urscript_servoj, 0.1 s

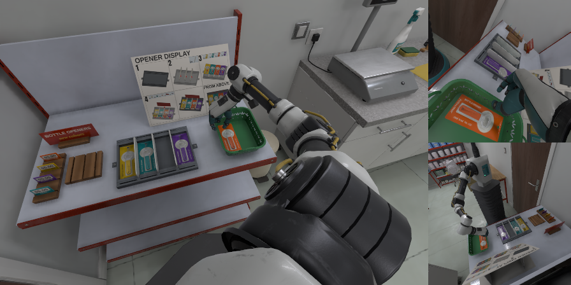R joints 14 54 78 87 -84 -68, 415 -482 943, -2 1 -100, 52 85 0, 12, tips 15 27 125, 15 65 125, 6 44 74, -10 40 66, -21 39 59. Torso joints 446. Base. Head -46 51. Camera 44 -61 1542, 43 -45 -78, -72 -69 0
servoj([0.2479, 0.9463, 1.3550, 1.5200, -1.4587, -1.1897])
rq_move(223)
set_thumb([0.015, 0.027, 0.125])
set_index([0.015, 0.065, 0.125])
set_middle([0.006, 0.044, 0.074])
set_ring([-0.010, 0.040, 0.066])
set_little([-0.021, 0.039, 0.059])
set_torso([0.446])
set_base([0.000, 0.000, 0.0000])
set_head([-0.8092, 0.8911])

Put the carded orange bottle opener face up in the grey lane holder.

servoj([0.1833, 1.0334, 1.3062, 1.6172, -1.4049, -1.2653])
rq_move(222)
set_index([0.015, 0.066, 0.125])
set_ring([-0.010, 0.041, 0.066])
set_little([-0.021, 0.040, 0.058])
set_base([0.000, 0.000, 0.0002])
